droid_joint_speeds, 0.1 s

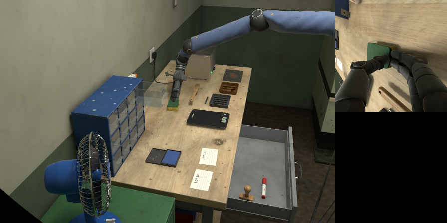R joints 87 32 -127 42 -35 57 -158, 1014 -384 932, 4 58 -81, 23 -79 -56, 3, tips 0 -17 177, 15 8 179, -15 9 179. Torso joints 853. Camera 543 1360 1835, 25 -84 -48, -96 -28 -1

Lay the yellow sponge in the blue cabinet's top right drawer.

[0.05, 0.03, 0.00, 0.06, -0.02, -0.02, 0.01, 1.00, 0.000, 0.025, -0.007, 0.000, 0.000, 0.000, 0.000, 0.000, 0.000, 0.002]
